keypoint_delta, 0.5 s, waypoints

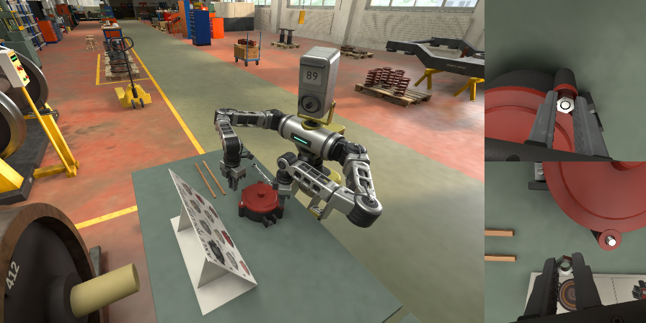R -38 645 727, 0 100 0, 68 0 -74, 16. L 168 684 674, 0 100 -1, -13 -1 -99, 18. Base. Camera 774, 0 58 82, 100 0 0

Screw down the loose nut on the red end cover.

R501500500502500497496500504 L501499500518500487481500514 B500500500
